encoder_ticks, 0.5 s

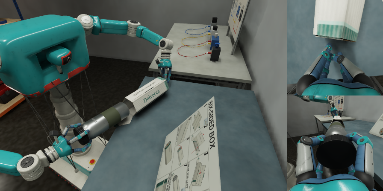R joints 13 42 -22 90 133 -59 42, 432 -189 864, 19 98 -4, 69 -16 -71, 66, tips 0 -39 122, 41 0 122, 0 41 122, -37 0 122. L joints 51 66 -53 76 -76 64 -130, 550 367 862, 20 -45 -87, -80 -59 12, 0, tips 0 -15 115, 20 0 131, 0 -22 131, -18 0 131. Torso joints 427. Base. Camera 909 -472 1430, -42 68 -60, 86 51 -2
2198,2525,1796,3073,3561,1377,2523,66,0,-39,122,41,0,122,0,41,122,-37,0,122,2632,2797,1449,2916,1186,2772,565,0,0,-15,115,20,0,131,0,-22,131,-18,0,131,427,0,0,2048

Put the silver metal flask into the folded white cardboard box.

2222,2490,1779,3052,3546,1391,2519,52,0,-13,114,5,-2,109,-3,4,109,-2,-2,108,2622,2811,1446,2966,1171,2752,600,0,0,-20,111,20,0,132,0,-22,129,-19,0,131,427,0,0,2048
